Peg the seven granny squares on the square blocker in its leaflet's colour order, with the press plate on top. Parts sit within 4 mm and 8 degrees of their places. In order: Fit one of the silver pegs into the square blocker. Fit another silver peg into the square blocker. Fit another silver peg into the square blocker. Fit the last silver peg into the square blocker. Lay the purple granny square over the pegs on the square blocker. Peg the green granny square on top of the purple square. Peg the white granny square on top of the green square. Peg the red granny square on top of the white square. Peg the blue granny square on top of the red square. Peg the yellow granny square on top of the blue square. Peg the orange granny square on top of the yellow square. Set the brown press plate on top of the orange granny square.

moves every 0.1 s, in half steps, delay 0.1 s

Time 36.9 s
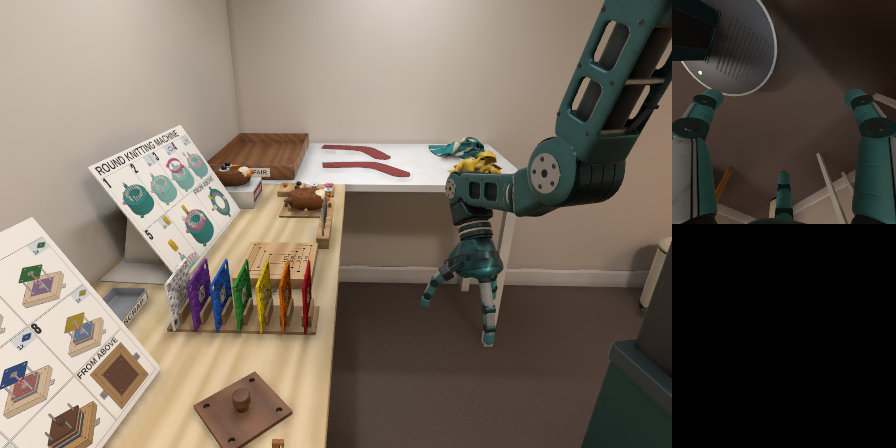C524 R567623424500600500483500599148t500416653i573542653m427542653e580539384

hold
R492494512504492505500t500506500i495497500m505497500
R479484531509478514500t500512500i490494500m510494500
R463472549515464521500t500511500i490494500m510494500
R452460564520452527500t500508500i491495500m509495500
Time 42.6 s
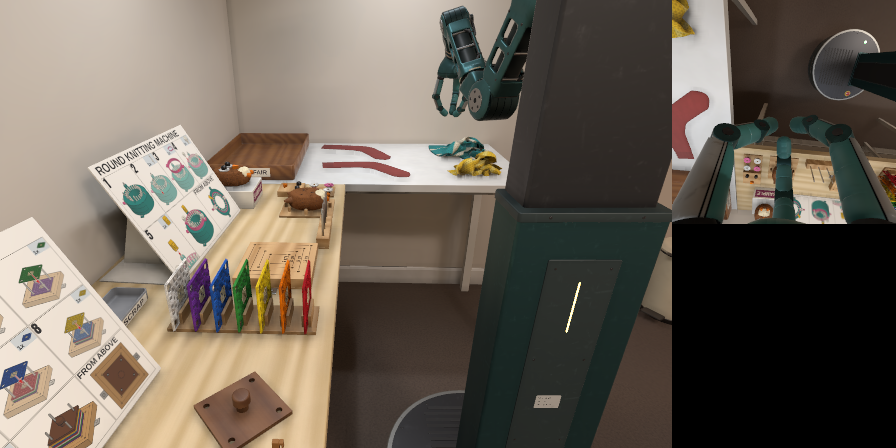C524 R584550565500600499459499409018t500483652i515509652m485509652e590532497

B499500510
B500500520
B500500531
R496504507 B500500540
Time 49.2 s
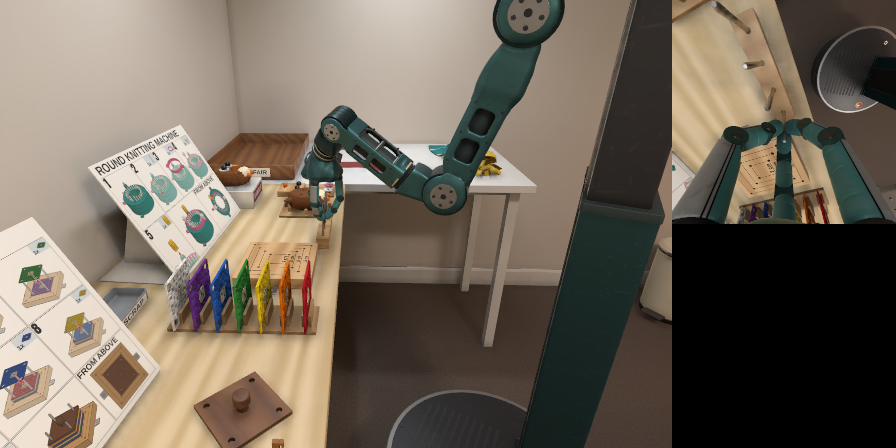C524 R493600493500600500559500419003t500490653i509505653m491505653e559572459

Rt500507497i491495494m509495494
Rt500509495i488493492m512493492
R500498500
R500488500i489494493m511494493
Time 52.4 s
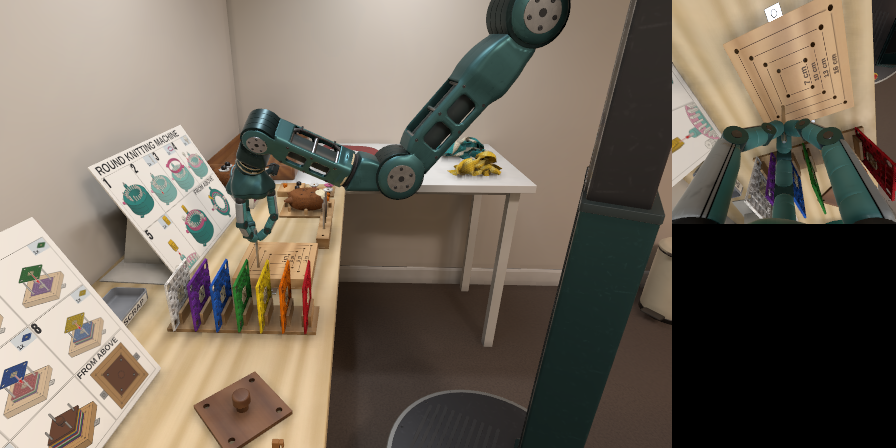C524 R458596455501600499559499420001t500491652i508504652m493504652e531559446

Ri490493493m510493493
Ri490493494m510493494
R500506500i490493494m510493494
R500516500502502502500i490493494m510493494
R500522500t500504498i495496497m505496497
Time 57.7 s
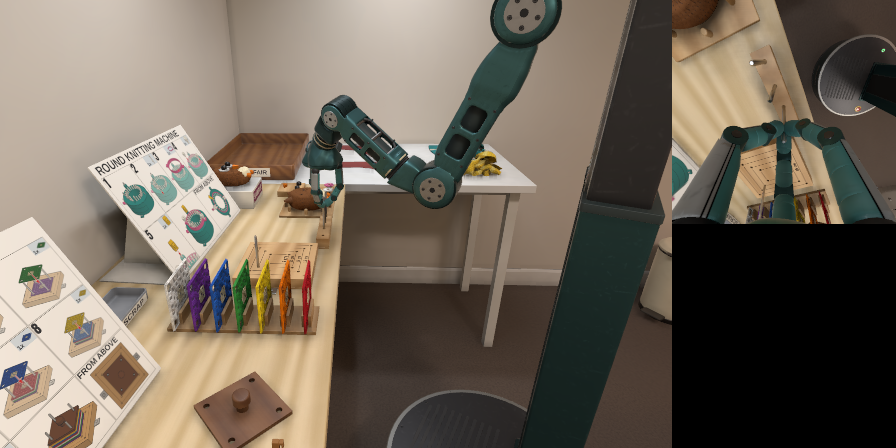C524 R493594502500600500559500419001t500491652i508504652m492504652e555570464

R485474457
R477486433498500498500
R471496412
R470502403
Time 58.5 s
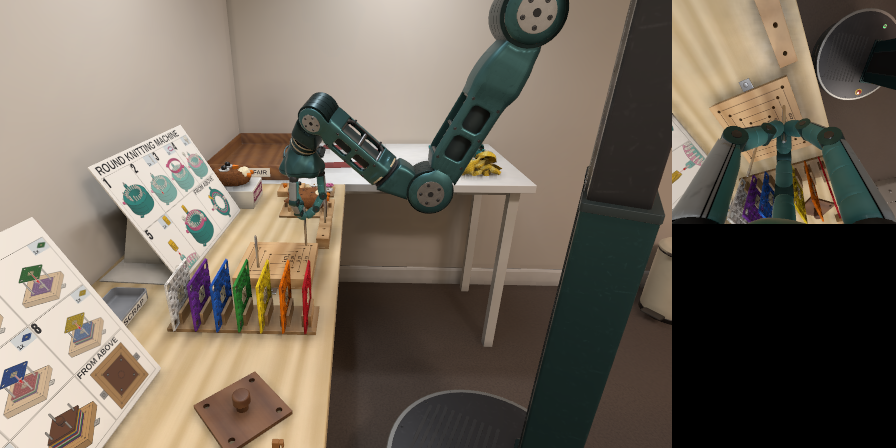C524 R482591468501600500559499419001t500491652i508504652m492504652e547569452

R471502410
R481508438
R489514470
R497512491
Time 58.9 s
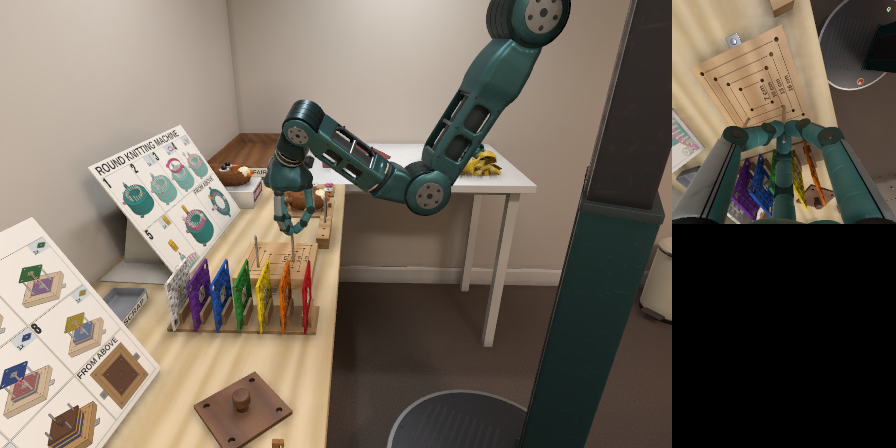C524 R477592454501600500559499419001t500491652i508504652m492504652e544567447

R500506500
hold
hold
hold
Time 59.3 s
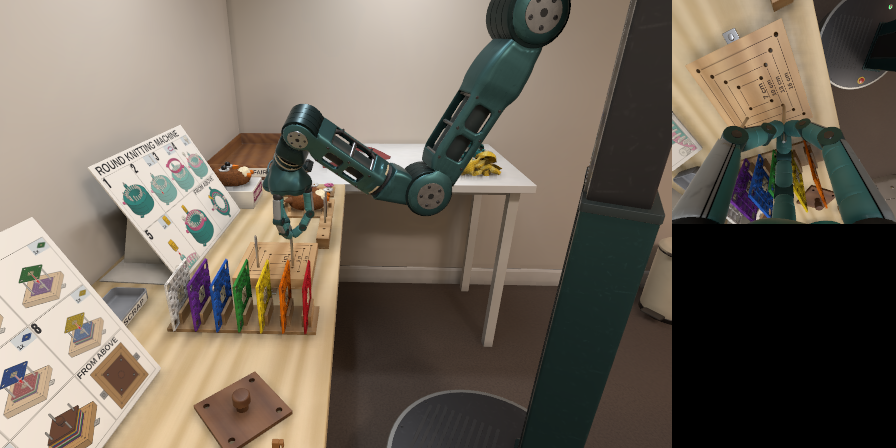C524 R477594454501600500559499419001t500491652i508504652m492504652e545567446

R498500502
R498502502
R498502502
R498504500
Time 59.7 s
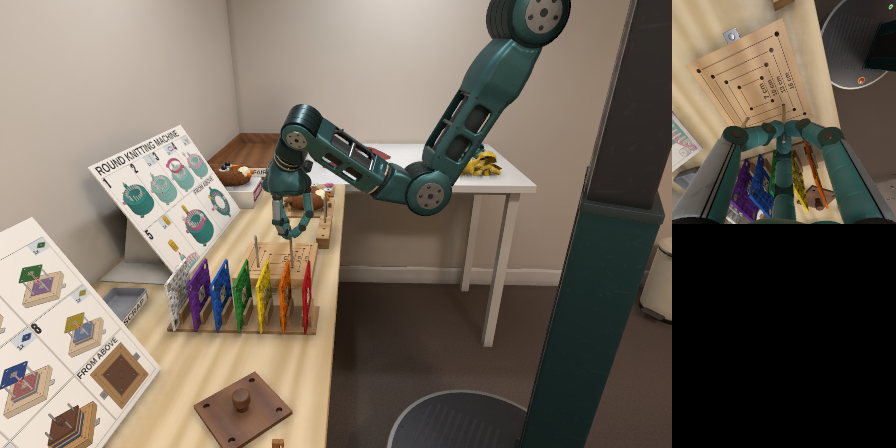C524 R477594454501600499559499419001t500491652i508504652m492504652e544567446

R500506500
R500508500
R500506500
hold
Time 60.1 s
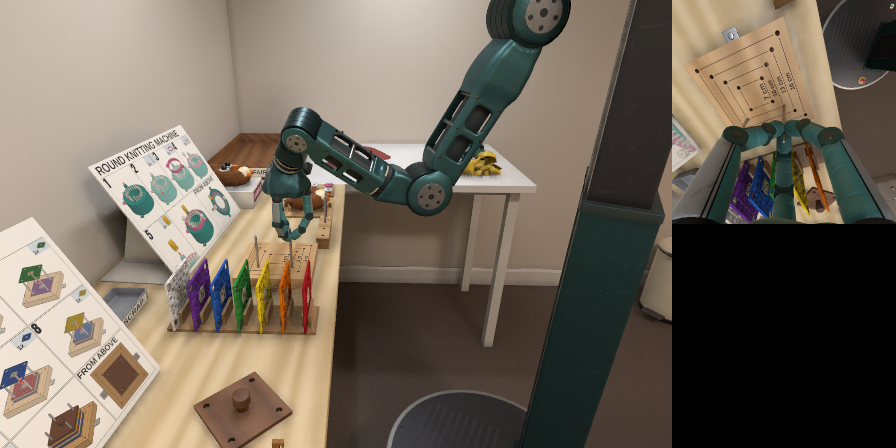C524 R476595454501600500559499419001t500491652i508504652m492504652e545567446

hold
hold
R502512500502500502500i491493494m509493494
R502522500t500506497i493495496m507495496
R502522500t500502499i498498499m502498499
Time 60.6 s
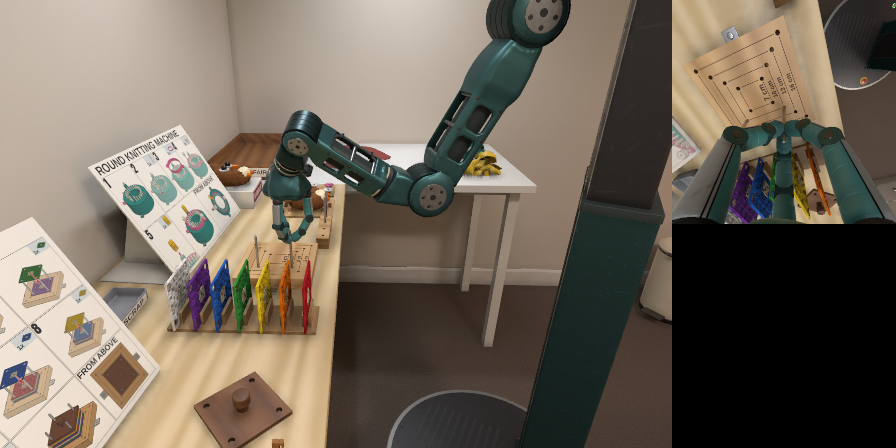C524 R477597454500600500559500419001t500491652i508504652m492504652e546568446

R502516500t500499500i501500500m499500500
R500510502t500499500
Rt500498500i501501500m499501500
R500500500t500498500i502501500m498501500
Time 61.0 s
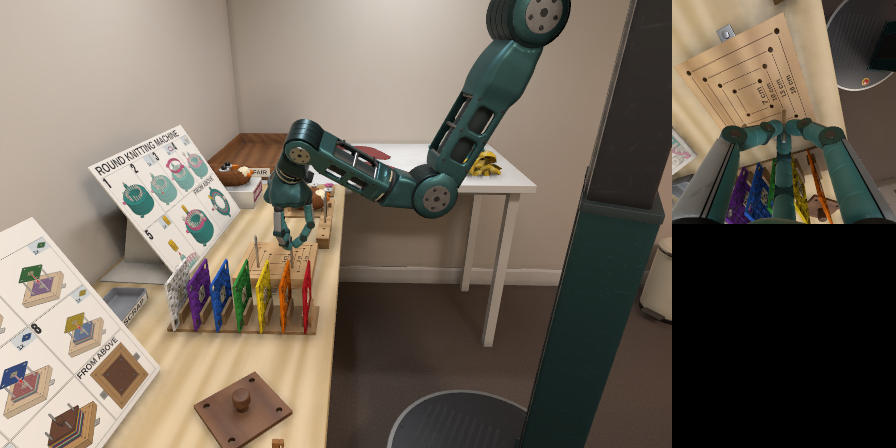C524 R477600454500600500559500419004t500489652i509505652m491505652e547569447

Rt500495500i505503500m495503500
Rt500495500
hold
Rm498501500
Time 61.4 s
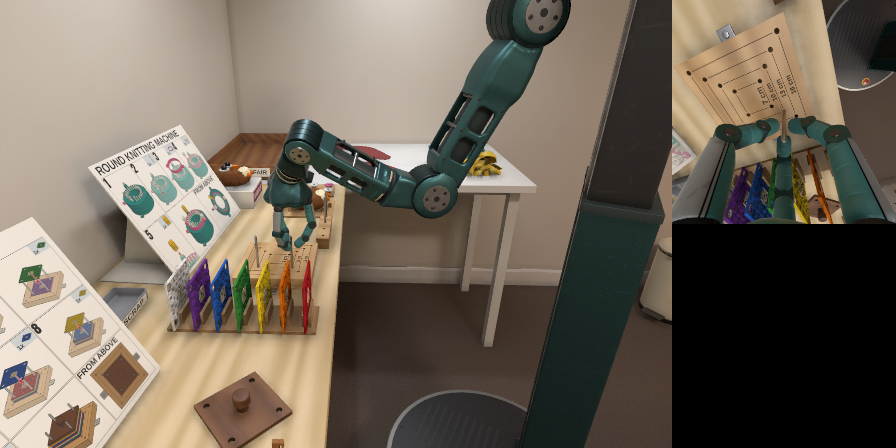C524 R477600454500600500559500419015t500484652i514508652m486508652e547569447

Ri501501500
hold
R500498500
R500484500
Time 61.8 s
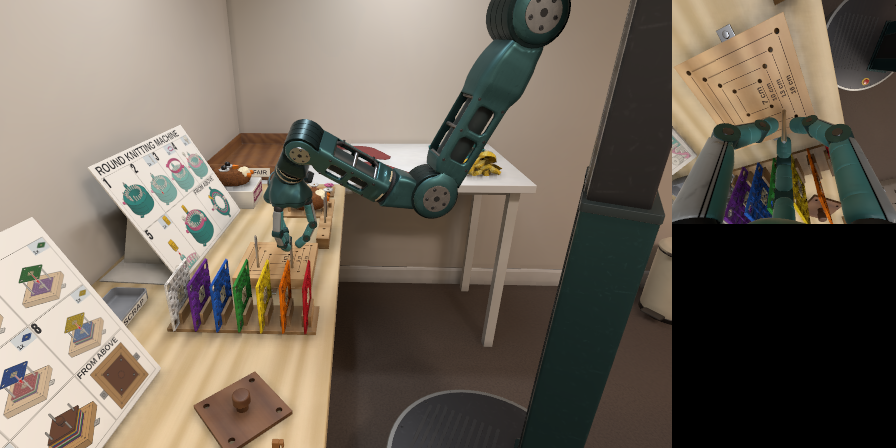C524 R477600454500600500559500419017t500483652i515508652m486508652e547569447

R500468500
R500460500
R501462504
R508470526
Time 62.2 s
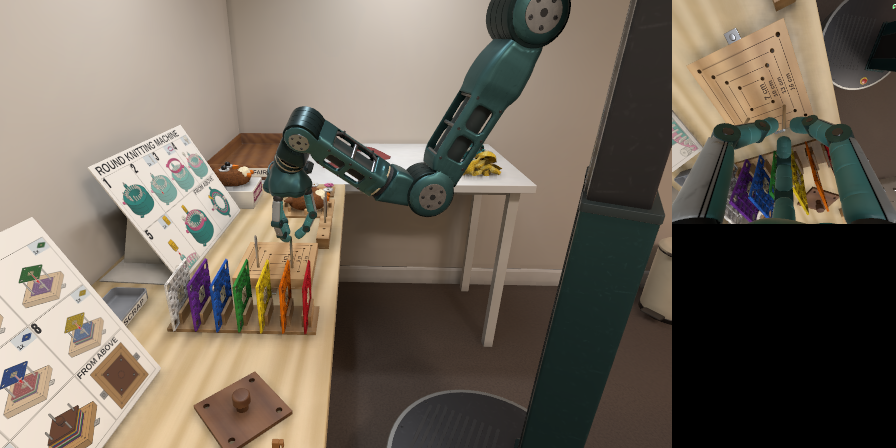C524 R477593454500600500559500419017t500483652i515508652m485508652e545567446

R513480553
R523488579
R528494596
R530498605
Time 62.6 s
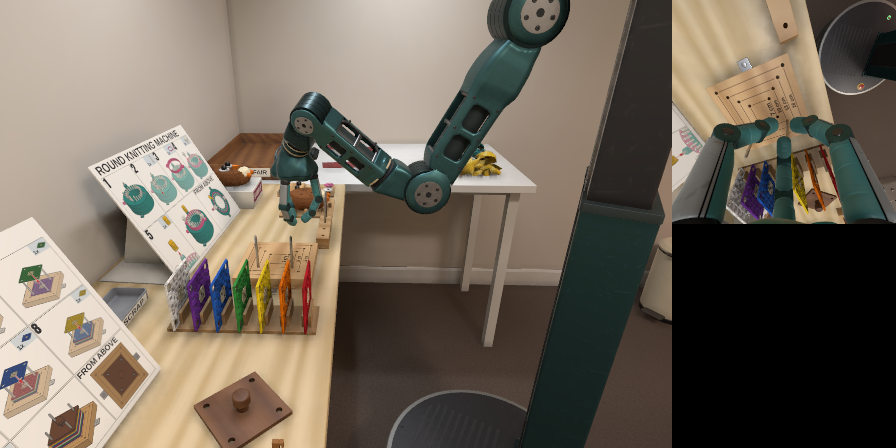C524 R480589467500600500559500419017t500483652i515508652m485508652e546568450

R530502605
R528502604
R529502603
R530502605
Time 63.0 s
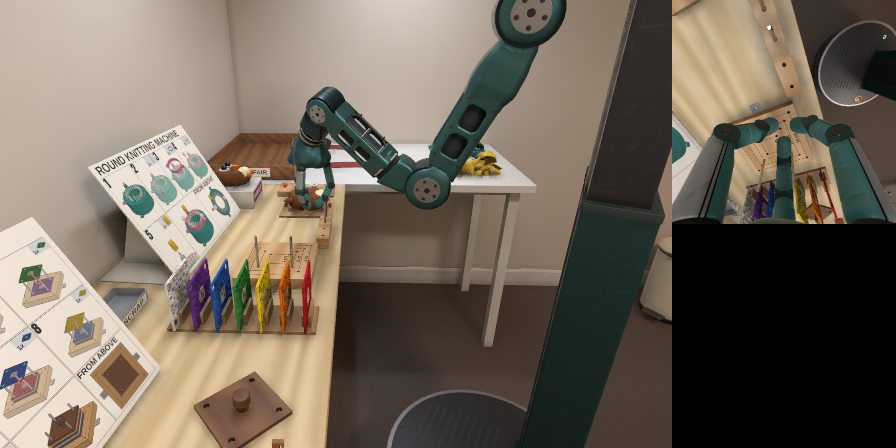C524 R488590492500600500559500419017t500483652i515508652m485508652e550569461

R529504603
R523502587
R519502566
R510500536
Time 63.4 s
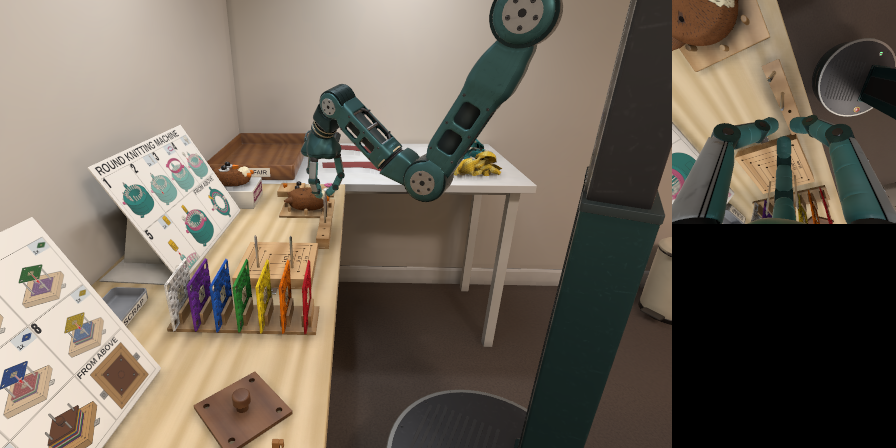C524 R492590510500600500559500419017t500483652i515508652m485508652e551568468

R504500511
hold
R500500498500500500500
hold
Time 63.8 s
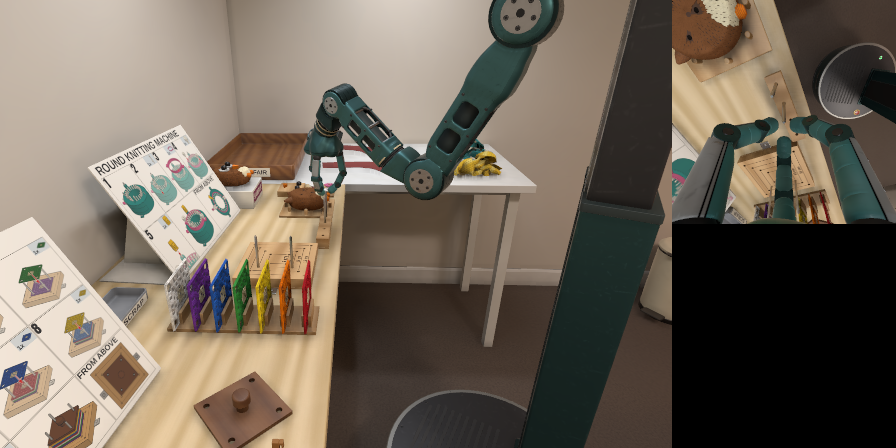C524 R493590512500600500559500419017t500483652i515508652m485508652e552568469

R500502500
R500512500
R500524498
R500534498
R500538500t500502500i498499500m501499500
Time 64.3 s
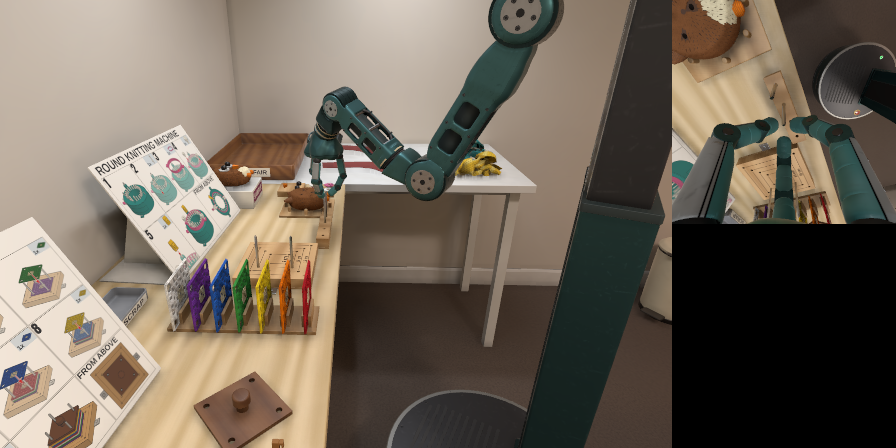C524 R493593512500600500559500419017t500483652i515508652m485508652e553569469

R500532500t500504500i496498500m503498500
R500520500
Rt500504500i496498500m504498500
R500502500t500504500i496498500m504498500
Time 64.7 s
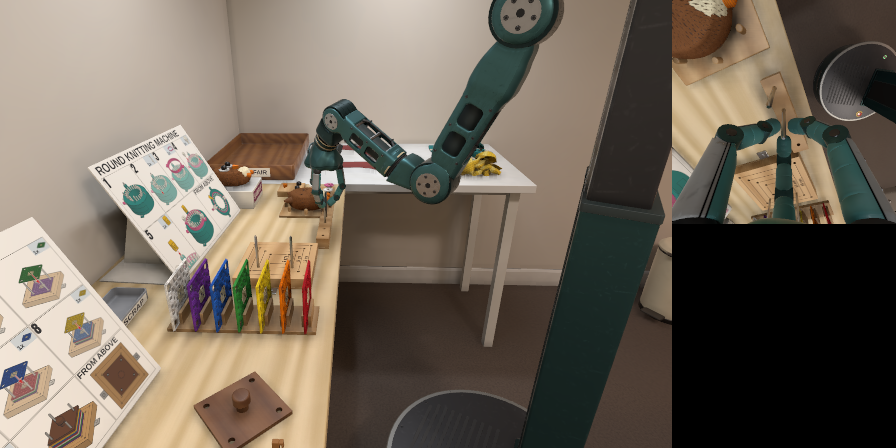C524 R493600512500600500559500419011t500487652i512507652m488507652e555570467

Rt500504500i496498500m504498500
Rt500504500i496498500m504498500
Rt500500499i499499499m501499499
Rt500503498i495497497m505497497
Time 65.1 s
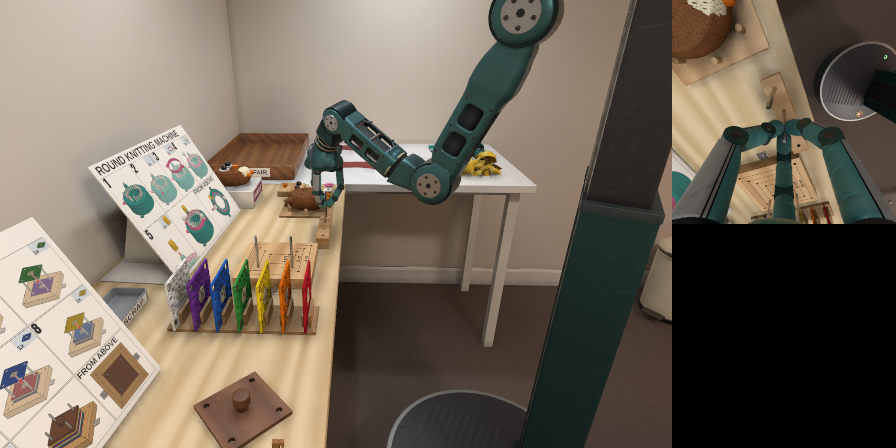C524 R493600512500600500559500419003t500491652i509505653m491505653e555570467

Rt500507496i490494494m509495494
Rt500508496i489494493m511494493
R500498500
R500488500m510494494
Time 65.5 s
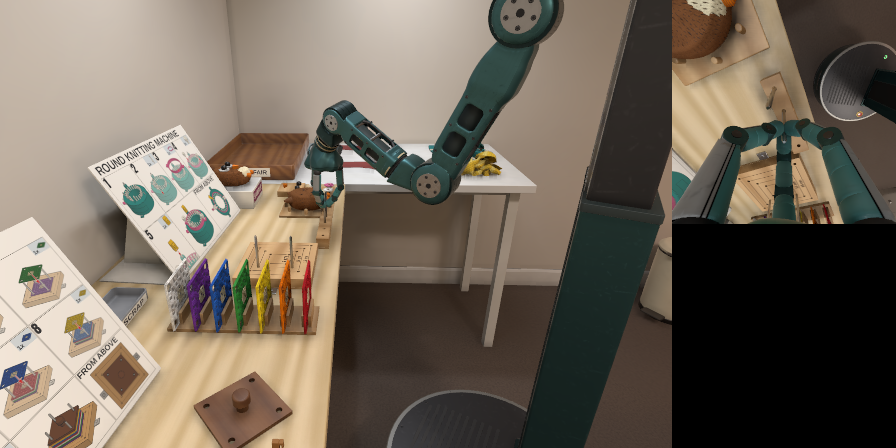C524 R493600512500600500559500419001t500491651i508504652m492505652e555570467

R500476500
R500470500
R496468497
R485470483
